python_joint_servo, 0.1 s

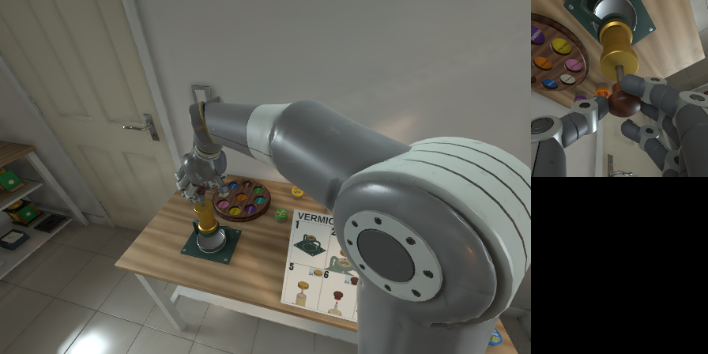R joints -38 11 6 95 -9 58 -110, 490 441 281, 23 36 -90, -71 69 9, 35, tips 0 -24 175, 30 10 174, 0 34 179, -30 14 174. Torso joints 621. Base. Camera 25 169 723, 77 12 -62, 15 -99 0
arm.servo_j([-0.666, 0.189, 0.097, 1.658, -0.160, 1.014, -1.915])
arm.gripper.move(0.035)
arm.move_thumb(0.000, -0.024, 0.175)
arm.move_index(0.030, 0.010, 0.174)
arm.move_middle(0.000, 0.034, 0.179)
arm.move_ring(-0.030, 0.014, 0.174)
torso.move(0.621)
base.move(0.000, 0.000, 0.000)

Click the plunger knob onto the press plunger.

arm.servo_j([-0.668, 0.192, 0.097, 1.658, -0.165, 1.013, -1.911])
arm.gripper.move(0.020)
arm.move_thumb(0.000, -0.016, 0.172)
arm.move_middle(0.000, 0.018, 0.175)
arm.move_ring(-0.030, 0.013, 0.174)
